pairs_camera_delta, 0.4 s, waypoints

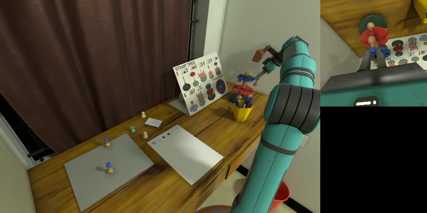R 577 -175 996, -34 51 79, -71 41 -57, 17. Camera 617, -4 -83 -56

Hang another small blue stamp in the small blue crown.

position x=-10 y=-4 z=+7 grip=-17
